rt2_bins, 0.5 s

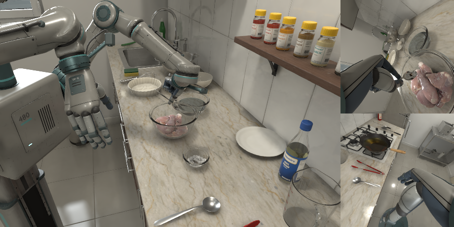R 415 -45 1228, 15 36 -92, 42 -87 -27, 93, tips 15 -10 122, 21 103 119, 4 105 123, -13 105 119, -28 101 98. L 426 379 1072, -40 -1 -92, 27 -96 -11, 0, tips 16 -41 123, 17 -57 121, 7 -34 71, -8 -29 64, -17 -31 57. Camera 713 -445 1545, -28 80 -52, 94 33 0

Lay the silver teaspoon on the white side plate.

0 128 128 128 128 128 128 0 128 128 128 128 128 128 128 128 128 128 128 128 128 128 128 140 132 127 106 191 107 255 128 128 128 128 128 128 128 128 128 128 128 128 128 128 128
